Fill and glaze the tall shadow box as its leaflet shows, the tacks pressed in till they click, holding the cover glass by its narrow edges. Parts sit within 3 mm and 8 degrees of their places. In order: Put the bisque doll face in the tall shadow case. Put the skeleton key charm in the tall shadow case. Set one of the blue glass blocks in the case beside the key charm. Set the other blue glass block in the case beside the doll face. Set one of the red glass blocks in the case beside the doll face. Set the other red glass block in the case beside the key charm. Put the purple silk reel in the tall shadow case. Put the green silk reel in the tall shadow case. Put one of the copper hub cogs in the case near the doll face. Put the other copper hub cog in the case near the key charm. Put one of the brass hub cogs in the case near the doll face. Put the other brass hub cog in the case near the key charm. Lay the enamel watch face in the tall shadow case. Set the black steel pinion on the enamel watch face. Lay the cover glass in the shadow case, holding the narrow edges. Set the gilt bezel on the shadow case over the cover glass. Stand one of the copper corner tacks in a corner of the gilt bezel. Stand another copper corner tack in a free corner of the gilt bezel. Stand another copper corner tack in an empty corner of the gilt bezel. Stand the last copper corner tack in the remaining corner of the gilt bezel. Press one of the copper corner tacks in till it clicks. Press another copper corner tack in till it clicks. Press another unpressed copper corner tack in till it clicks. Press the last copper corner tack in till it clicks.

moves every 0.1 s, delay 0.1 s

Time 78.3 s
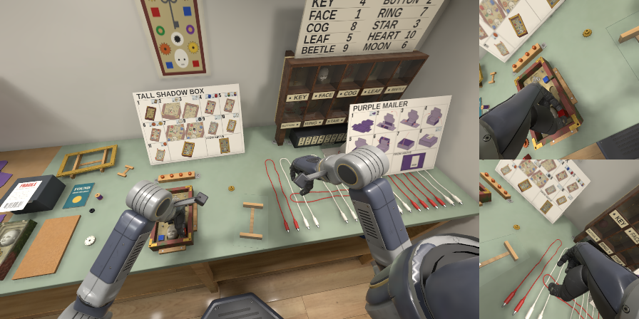C547 R545620333500600500469500595024t515519624i515574625m507543574r490540566l479539559e590623267 L455646308506593464517463409003t515465624i515439625m507455562r490458556l478458551e419629247

hold
hold
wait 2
Lt500494498i501506498
Lt499500500i500501500
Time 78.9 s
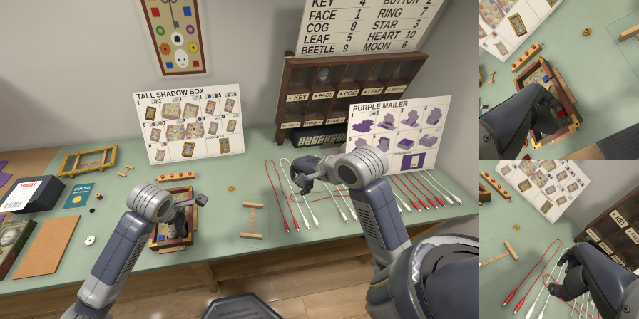C547 R545620333500600500469500595024t515519624i515574625m507543574r490540566l479539559e590623267 L455646308506593464517463409003t515465624i515439625m507455562r490458556l478458551e420630247

Lt500502500i500498500
Lt501502500i500497500
Lt501503500i500496500
hold
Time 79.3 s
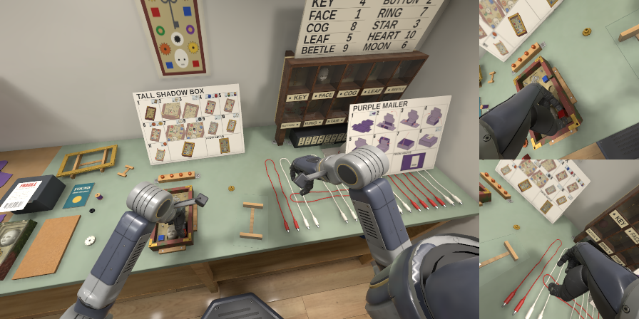C547 R545620333500600501469500595024t515519624i515574625m507543574r490540566l479539559e590623267 L455646308506593464517463409007t515468625i516438625m507455562r490458556l478458551e420630247

Li499496501
Li499495501
Lt500503500
Li499494501
hold
Lt500504500
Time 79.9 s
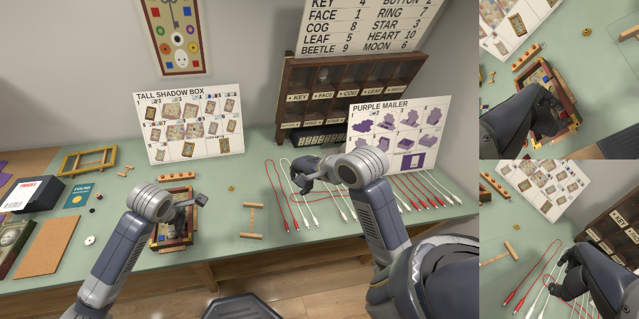C547 R545620333500600501469500595024t515519624i515574625m507543574r490540566l479539559e590623267 L455646308506593464517463409008t516469624i515437625m507455562r490458556l478458551e419630247

Li499493501
L499496499
L499487499
L498479498500501500500t500503501i500498500
L496475496501504499500i501504500m500501503r500501502l500501501
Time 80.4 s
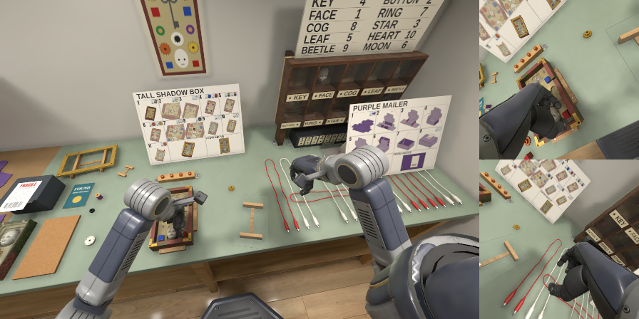C547 R545620333500600500469500595024t515519624i515574625m507543574r490540566l479539559e590623267 L455640307505593464516463408015t515472624i515430626m507455562r490458556l478458551e418628251

L491481493502508498500t500500501i501505499m500501506r500503503l501503503e489495501
L485491490504513498500r500501506l500501504
L481497489505516498500t500499500i500502500m499500505r500501504l500501503
L480499488506517497500r500500503l500499504
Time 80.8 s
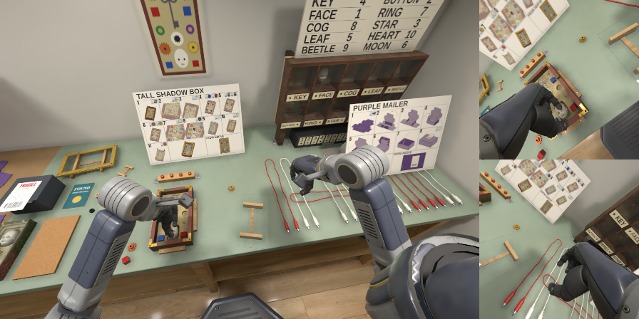C547 R545619333500600500469500595024t515519624i515574625m507543574r490540566l479539559e590623267 L449636304502595468499468405012t515472625i515435625m507456568r490460561l478460555e415628245

L480500488506516497500r500500502l501501504
L481500488506516498500m500500502r500500502l501501504
L481500488505517498500m500500502r500500502
L480499488505517498500m500500502r500500502
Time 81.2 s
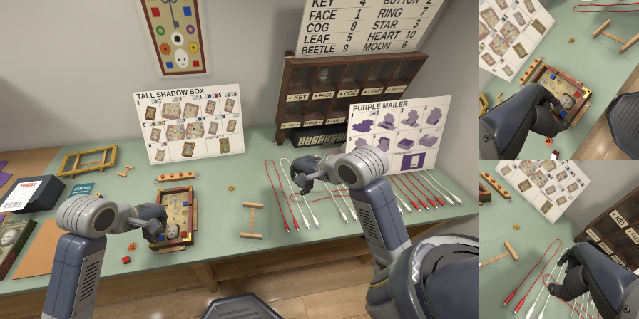C547 R545619333500600500469500595024t515519624i515574625m507543574r490540566l479539559e590623267 L440636299499597477473477406011t516471625i515435626m506456571r490460564l479461559e419631232

L480499489506517498500m500500502r500500502e505501481
L480500488506517498500m500500502e504499483
L480500488505517498500m500500502
L480500488505517498500m500500502
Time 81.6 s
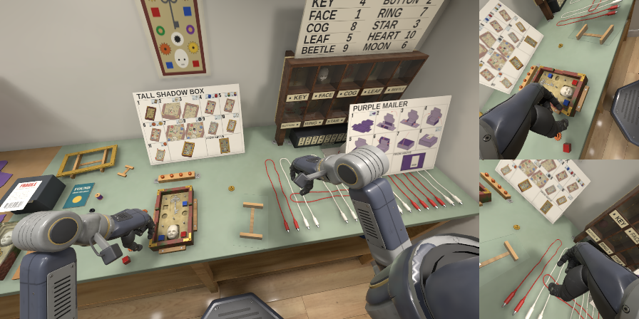C547 R545620333500600501469500595024t515519624i515574625m507543574r490540566l479539559e590623267 L431636295497599486449487415011t516471625i515435626m506456573r490460566l479461559e422631224

L480500488506517498500
L480499488506517497500
L480500488505516498500
L480501488505516498500
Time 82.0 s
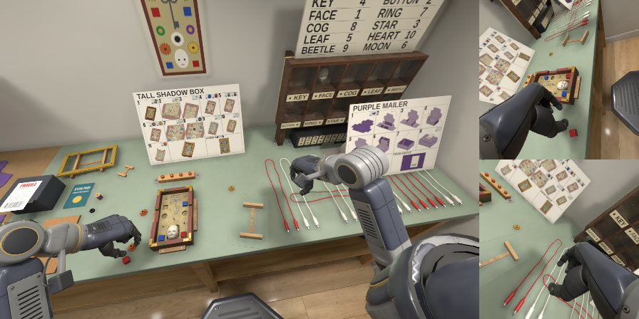C547 R545620334500600500469500595024t515519624i515574625m507543574r490540566l479539559e590623267 L422636290498600495429496430011t516471625i515435626m506456574r490460566l479461559e420630220

L484506491504513498500
L492515494502508499500
L498518497
L500512499
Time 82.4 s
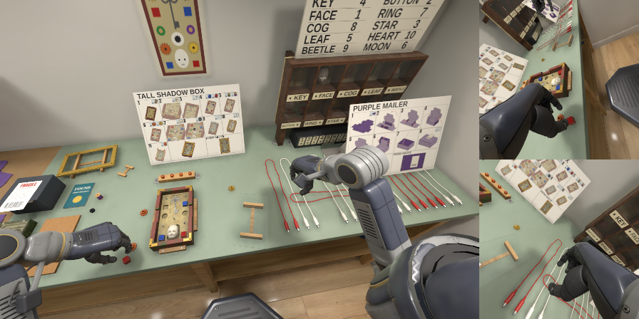C547 R545620334500600500469500595024t515519624i515574625m507543574r490540566l479539559e590623267 L418642288500600500420500440011t516472625i515435626m506456574r490460566l479461559e423631218

L500506500
L500503499
L500501499
L500500499
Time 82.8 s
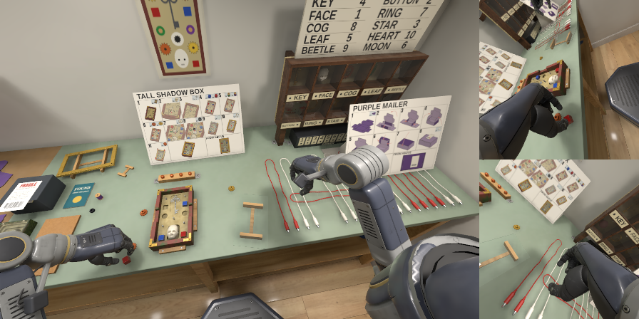C547 R545620334500600501469500595024t515519624i515574625m507543574r490540566l479539559e590623267 L418643288500600499420500440011t516472625i515435626m506456574r490460566l479461559e424631218

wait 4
L499503499501501500500t500502500i500498500
L498507499501502500500
L497510500e500499497
L497511500500501500500e501500497
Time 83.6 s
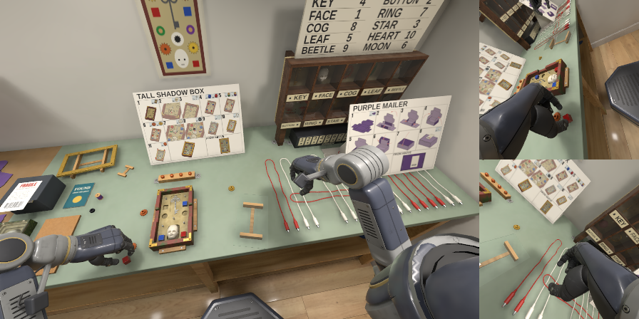C547 R545620334500600500469500595024t515519624i515574625m507543574r490540566l479539559e590623267 L417646288500600500419500441013t515473625i516434626m506456574r490460566l479461559e425631217

L498510499500501500500
L500508499
L500505499
L500503499
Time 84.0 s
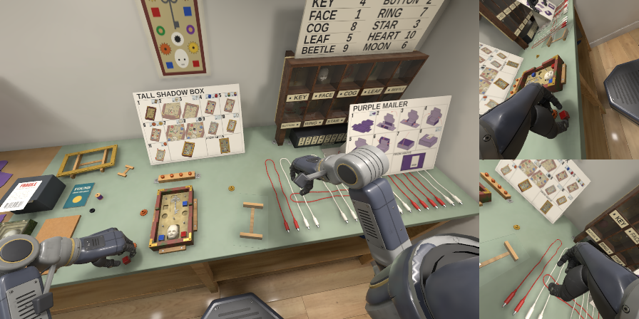C547 R545620334500600500469500595024t515519624i515574625m507543574r490540566l479539559e590623267 L416650288500600500418500442014t515473625i516433626m506456574r490460566l479461559e427632217

hold
hold
hold
Lt500494500i500506500
hold
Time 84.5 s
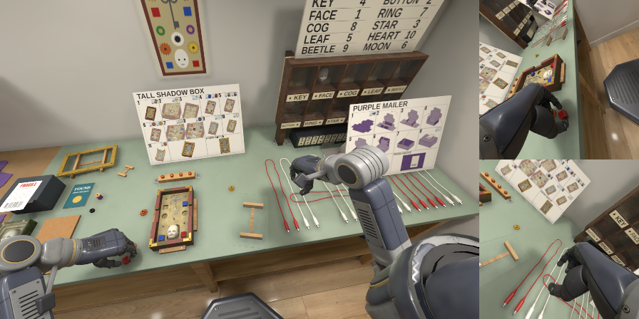C547 R545620334500600501469500595024t515519624i515574625m507543574r490540566l479539559e590623267 L416650288500600500418500442010t515471625i515436626m506456574r490460566l479461559e427632217

Lt499494500i500506500
Lt500495500i501507500
Lt500497500i501507500
Lt501496498i501505498
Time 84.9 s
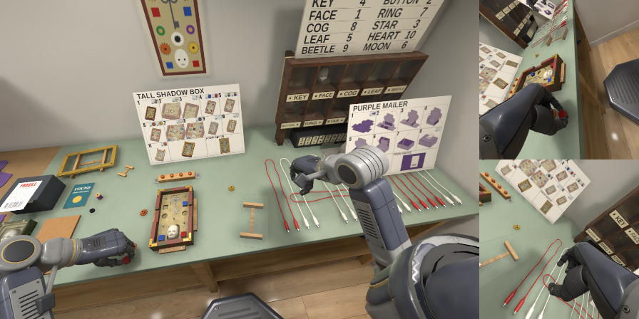C547 R545620334500600501469500595024t515519624i515574625m507543574r490540566l479539559e590623267 L416650288500600500418500442005t515468625i516440627m506456574r490460566l479461559e427632217

Lt501491497i501508496m500500497r500499498l500500498
Lt501487495i501511495r500500497l501500497
L500497499t501487496m500500497
L500493500m500500497r500500497l501499497
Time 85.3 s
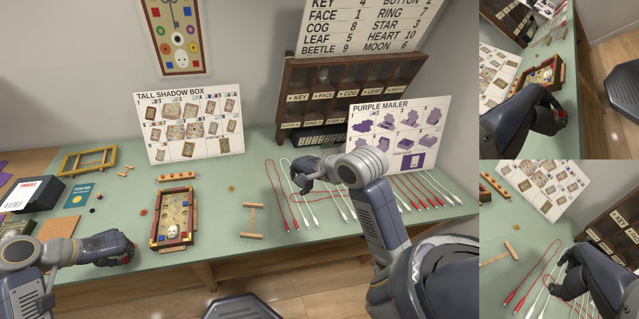C547 R545620334500600500469500595024t515519624i515574625m507543574r490540566l479539559e590623267 L416649288500600500418500442003t515467624i516441625m506456571r490460563l479461557e427632217

L500485500t501489497m500500497r500500497
L500476499m500500497l500500498
L501472501500498500500m500500497r500500497l500500498
L503472506500495500500
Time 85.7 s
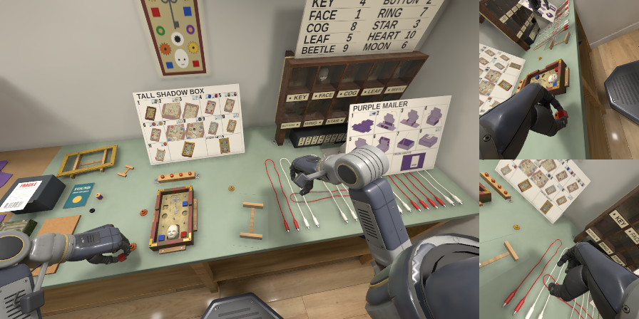C547 R545620334500600501469500595024t515519624i515574625m507543574r490540566l479539559e590623267 L416641288500600500419500441004t515467624i516441625m506456568r490460560l479461554e420629218

L506478512500491500500m500500497r500499497l500499498
L508490517501486500500
L510498521501483500500m500500497l500499498
L511499522500483500500
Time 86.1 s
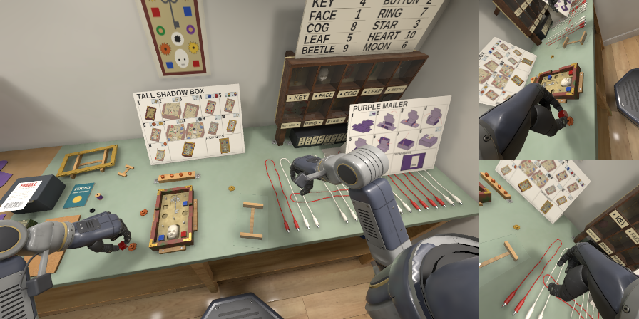C547 R545620334500600501469500595024t515519624i515574625m507543574r490540566l479539559e590623267 L420635297500600500435500424004t515467624i516441625m507456565r490459557l478459552e418629221

L510499521500483500500m500499498r500499499l500499499
L510500521501482500500e505503506
L510500522501482500500e503502507
L510499522501483500500m500500499r499499499
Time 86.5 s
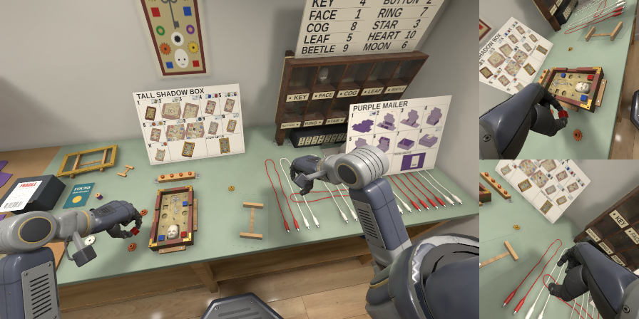C547 R545619333500600501469500595024t515519624i515574625m507543574r490540566l479539559e590623267 L425635308500600500457500410004t515467624i516441625m507455563r490458557l478459551e419630225

L510499521500483500500
L510500521500482500500
L509500522500482500500
L510500521500483500500
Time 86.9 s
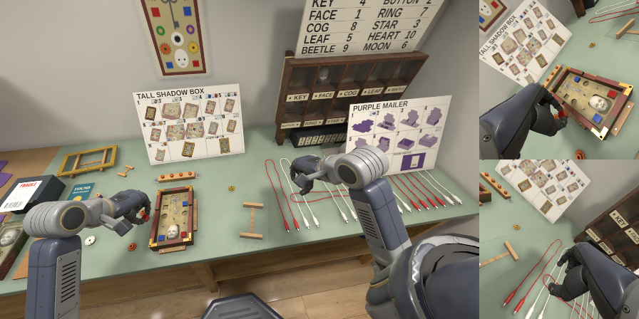C547 R545619333500600501469500595024t515519624i515574625m507543574r490540566l479539559e590623267 L428635316500600499480499402004t515467624i516441625m507455563r490458556l478458551e418630231

L510499521501483500500
L510499521501483500500
L509502521501483500500
L509506519501485500500
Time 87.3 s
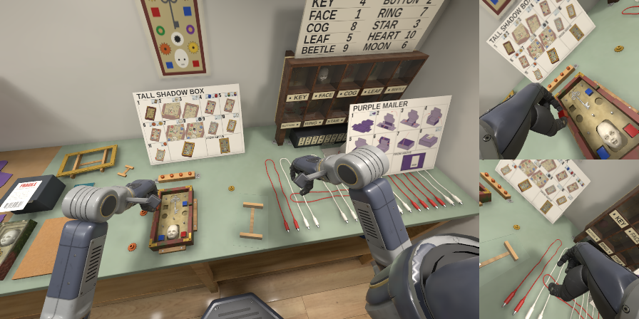C547 R545619333500600501469500595024t515519624i515574625m507543574r490540566l479539559e590623267 L433636327500600500509500400004t515467624i516441625m507455563r490458556l478458551e416629239

L506512513500489500500
L503520506500494500500
L501521501e511506489
L500513498
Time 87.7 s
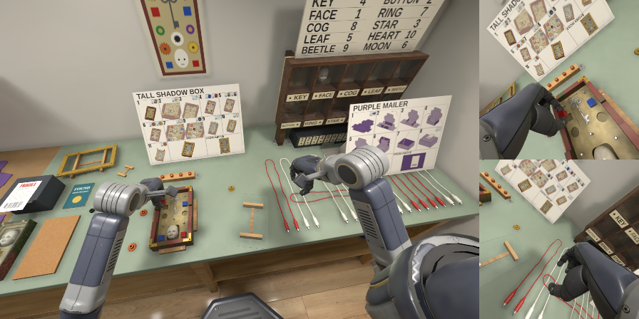C547 R545619333500600500469500595024t515519624i515574625m507543574r490540566l479539559e590623267 L434643330500600500517500401004t515467624i516441625m507455563r490458556l478458551e420631239

L499506498
L500503499
hold
L500500499
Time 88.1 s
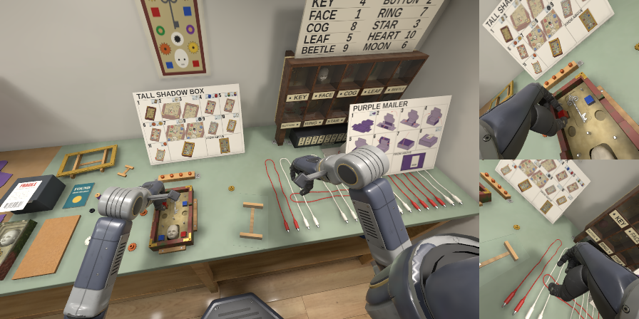C547 R545619333500600500469500595024t515519624i515574625m507543574r490540566l479539559e590623267 L434645330500600500517500401004t515467624i516441625m507455563r490458556l478458551e421631238

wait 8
L500500499501499501500
L500501500501498501500
L500502500
L500502499
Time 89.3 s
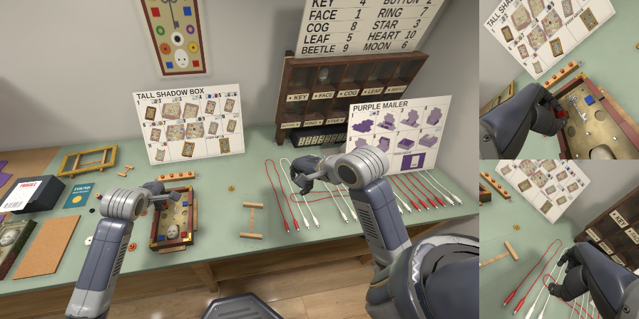C547 R545619333500600501469500595024t515519624i515574625m507543574r490540566l479539559e590623267 L434645330499600501518501402004t515467624i516441625m507455563r490458556l478458551e422632237

L500503499
L500503499
hold
hold
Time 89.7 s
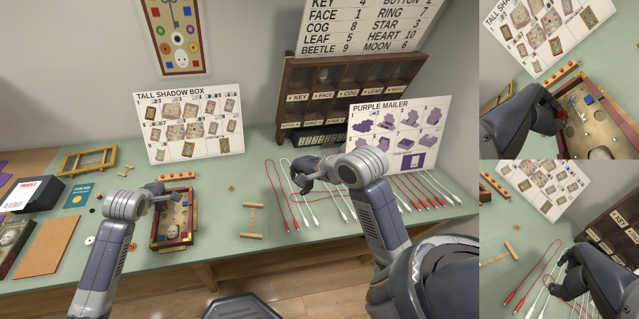C547 R545619333500600500469500595024t515519624i515574625m507543574r490540566l479539559e590623267 L434647330499600501518501402004t515467624i516441625m507455563r490458556l478458551e423632237

L500500499
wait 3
Lt501494498i501506498
Lt501500500i500501500
Lt500502500i500498500
Lt500503500i500497500
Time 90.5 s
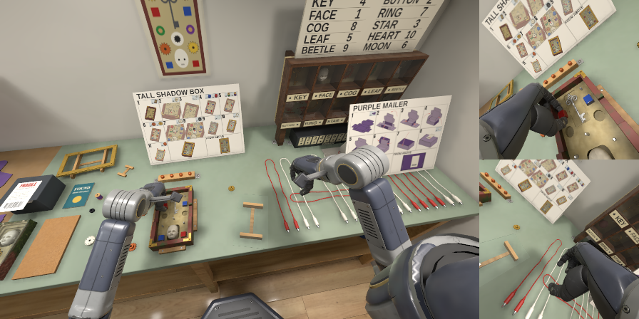C547 R545619333500600500469500595024t515519624i515574625m507543574r490540566l479539559e590623267 L434647330499600501518501402006t516468624i516440626m507455563r490458556l478458551e423632237

Lt500503500i500497500
hold
Lt500501500i500498500m500501504r500500503l500500502
Lr500501504l500501503
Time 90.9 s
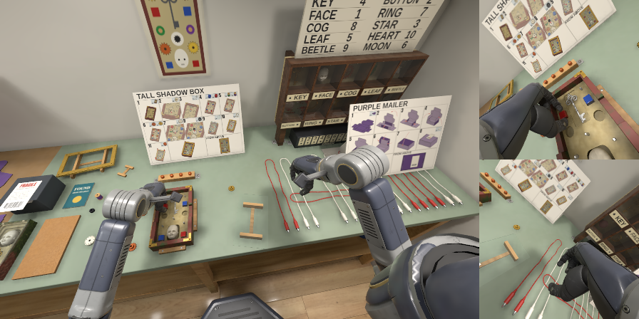C547 R545619333500600500469500595024t515519624i515574625m507543574r490540566l479539559e590623267 L434647330499600501518501402010t516471624i516437626m507455563r490458556l478458551e423632237

Li499499500m500501508r500502507l501503504
Lm500500505l501502505
Lr500500504l500500503
Lm499500502r500500502l500500503
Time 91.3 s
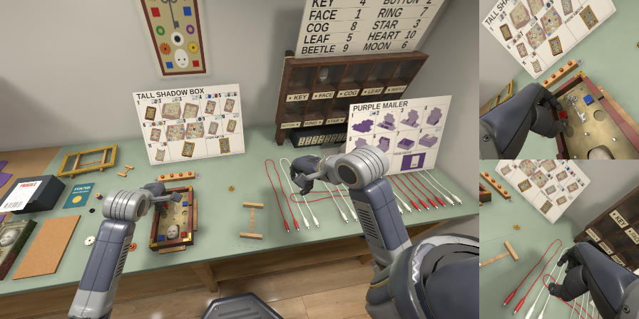C547 R545619333500600500469500595024t515519624i515574625m507543574r490540566l479539559e590623267 L434647330499600501518501402010t515471624i515435626m507456570r490460563l478461557e423632237

Lm499500502r500500502
L500495499r500500502l501501502
L500487499m500500502r500500502
L497479500m500500502
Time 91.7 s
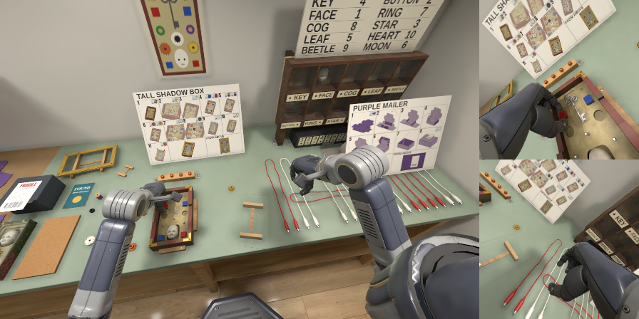C547 R545619333500600500469500595024t515519624i515574625m507543574r490540566l479539559e590623267 L434645330499600501518501402010t515471624i515435626m506456572r490460565l478461559e421632238

L492475501m500500502
L481479502
L467488504m500500501e481490504
L458496506e482490499
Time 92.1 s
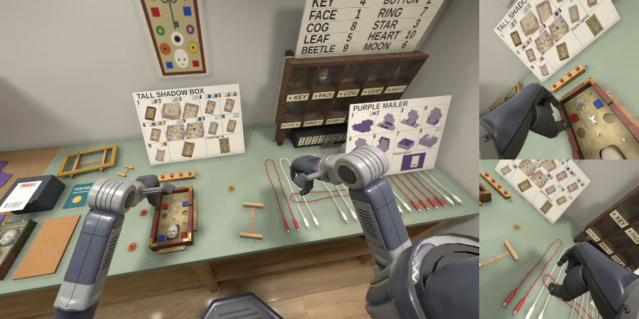C547 R545620333500600500469500595024t515519624i515574625m507543574r490540566l479539559e590623267 L428636331499600501518501402010t515471624i515435626m506457574r490460566l479461559e413627242

L454499507
L453500507
L453499507
L454499507
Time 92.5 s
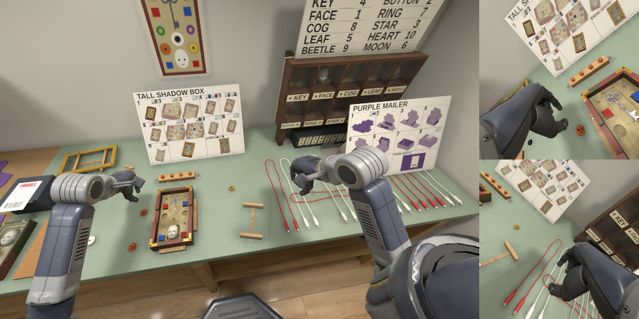C547 R545620333500600501469500595024t515519624i515574625m507543574r490540566l479539559e590623267 L405636335500600501518501402010t515471624i515435626m506457574r490460566l479461559e407624242

L454500507500501500500
L454500507e480485504
L454499508e480484504
L454499507
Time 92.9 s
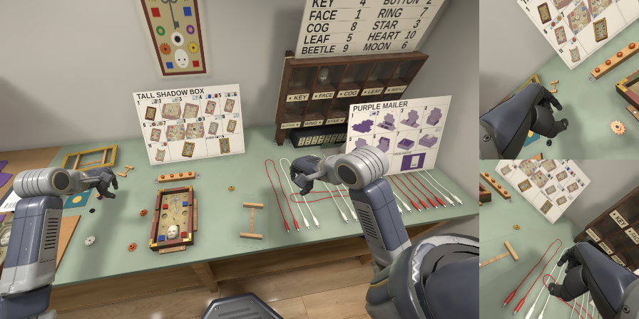C547 R545619333500600501469500595024t515519624i515574625m507543574r490540566l479539559e590623267 L387636338500600500517500401010t515471624i515435626m506457574r490460566l479461559e398617243

L456500507
L465505505
L481512503
L493515501
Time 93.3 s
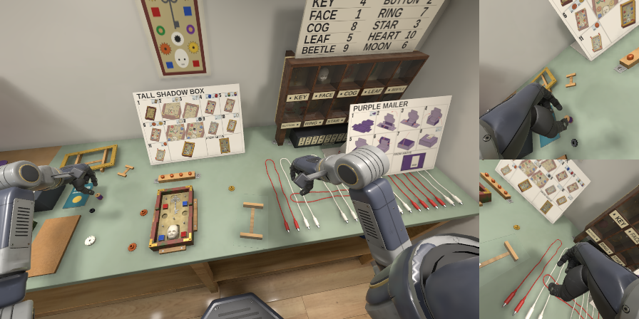C547 R545619333500600501469500595024t515519624i515574625m507543574r490540566l479539559e590623267 L370638341500600500517500402010t515471624i515435626m506457574r490460566l479461559e395613246

L499511499
L501505499
L501502499
L501501499
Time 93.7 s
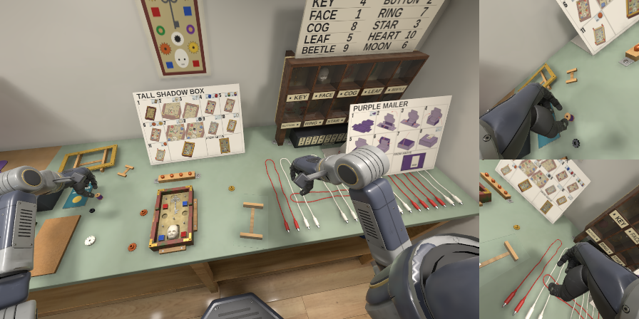C547 R545619333500600501469500595024t515519624i515574625m507543574r490540566l479539559e590623267 L369642341500600500517500402010t515471624i515435626m506457574r490460566l479461559e396614245

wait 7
L501499499
hold
hold
L500505499t499503500i500497500
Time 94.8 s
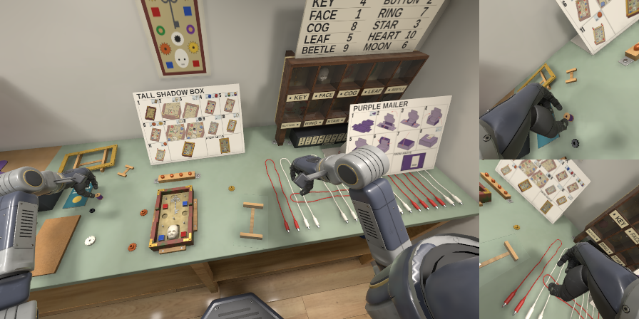C547 R545619333500600501469500595024t515519624i515574625m507543574r490540566l479539559e590623267 L369642341500600500517501402010t515471624i515435626m506457574r490460566l479461559e396614245

L500511499499501500500
L500513499
L501511500t500501500
L501508499
